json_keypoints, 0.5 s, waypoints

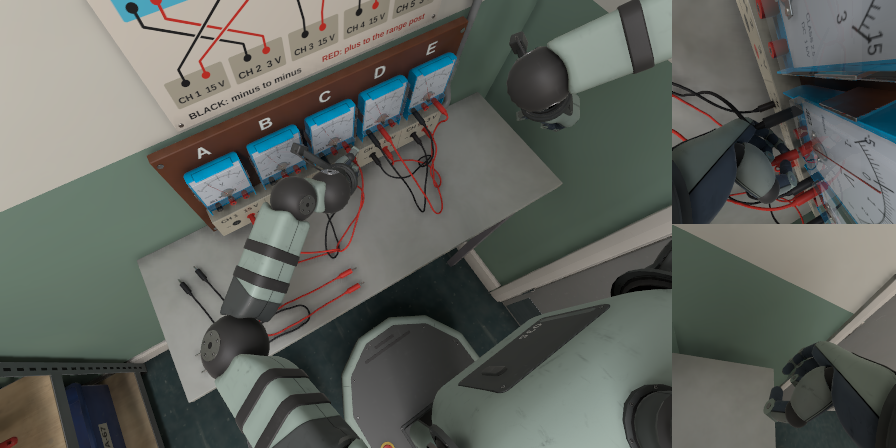R 376 -351 244, 29 -18 -94, -55 -83 -1, 11, tips 14 23 90, 14 57 91, 5 36 62, -8 34 55. L 552 -72 139, 53 -83 -16, 0 -18 98, 1, tips 10 -30 89, 15 -48 92, 5 -38 53, -9 -36 47. Base. Camera 222 179 762, 32 -20 -93, -55 -84 -1
{"right": {"points": [340.9, -329.5, 356.5, 384.2, -338.3, 243.9, 366.9, -364.5, 243.6], "thumb": [13.8, 22.5, 90.1], "index": [14.3, 56.7, 91.4], "middle": [5.1, 36.5, 62.3], "ring": [-8.2, 33.8, 55.3]}, "left": {"points": [488.5, 27.6, 157.5, 552.0, -74.4, 148.9, 552.1, -70.6, 128.7], "thumb": [9.7, -29.6, 89.1], "index": [15.3, -47.5, 92.3], "middle": [5.5, -37.9, 52.7], "ring": [-8.6, -36.4, 47.0]}, "base": [0.0, 0.0, 0.000]}

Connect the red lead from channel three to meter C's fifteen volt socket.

{"right": {"points": [343.6, -329.5, 355.6, 386.5, -338.3, 242.8, 369.1, -364.5, 242.7], "thumb": [13.2, 22.3, 90.0], "index": [14.2, 56.0, 91.4], "middle": [5.1, 36.6, 62.4], "ring": [-8.2, 33.8, 55.2]}, "left": {"points": [502.4, 28.0, 161.8, 566.6, -73.5, 153.6, 566.8, -69.9, 134.0], "thumb": [17.1, -46.3, 80.2], "index": [19.7, -29.8, 79.8], "middle": [5.5, -37.4, 53.4], "ring": [-8.5, -35.6, 47.6]}, "base": [-0.1, 0.0, 0.000]}
